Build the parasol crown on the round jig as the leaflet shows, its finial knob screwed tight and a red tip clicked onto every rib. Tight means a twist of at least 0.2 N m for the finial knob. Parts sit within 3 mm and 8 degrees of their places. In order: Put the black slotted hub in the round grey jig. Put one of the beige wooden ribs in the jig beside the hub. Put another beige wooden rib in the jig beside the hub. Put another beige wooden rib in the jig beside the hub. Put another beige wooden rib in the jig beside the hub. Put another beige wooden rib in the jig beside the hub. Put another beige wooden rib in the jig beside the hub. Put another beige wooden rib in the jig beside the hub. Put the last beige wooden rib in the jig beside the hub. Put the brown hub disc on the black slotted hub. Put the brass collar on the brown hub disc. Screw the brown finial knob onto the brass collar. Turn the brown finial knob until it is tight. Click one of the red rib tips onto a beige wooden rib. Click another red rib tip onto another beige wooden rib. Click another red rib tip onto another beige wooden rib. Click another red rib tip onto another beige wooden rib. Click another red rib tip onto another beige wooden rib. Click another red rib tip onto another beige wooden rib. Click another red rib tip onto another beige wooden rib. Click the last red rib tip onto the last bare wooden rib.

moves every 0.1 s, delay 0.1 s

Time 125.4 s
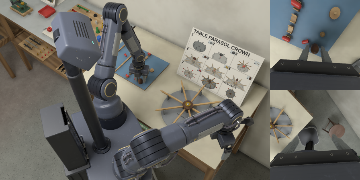C553 R559759379500600500520500402110e494680340 L480834522500600500596500472037e460700514

hold
L499499499500500500479
hold
hold
hold
hold
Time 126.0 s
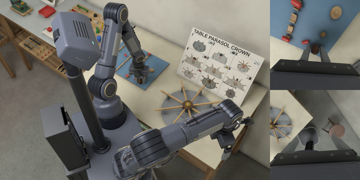C553 R559759379500600500520500402110e494680340 L480834522500600500596500472026e460700514

hold
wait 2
L500487499
L502472498500499500500
L507457493500495500500
L515451487500491500500e475473470
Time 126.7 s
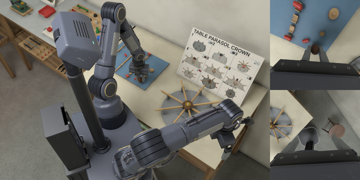C553 R559758379500600500520500402110e494680340 L481826522500600500596500474026e454693508

L528453478500487500500
L538464469500484500500
L547478463499481500500
L550489461499480500500
L550496461500480500500
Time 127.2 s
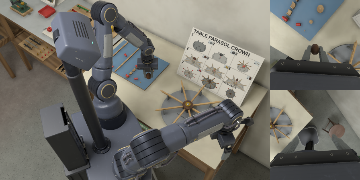C553 R560759379500600500520500402110e494680340 L498808508500600500600500501026e455686497

L551498459500479500500
L550499460500479499500
L551500460500480499500
L551501460500482499500e541511483
L551503460500483499500
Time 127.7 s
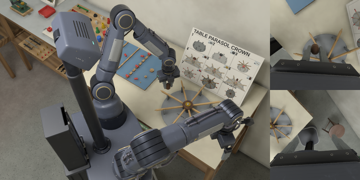C553 R559759379500600500520500402110e494680340 L524808486500600501593500536026e476689488

L546506463500486499500
L540510468500489499500
L527515478499494499500
L515517488499497499500
L505512496
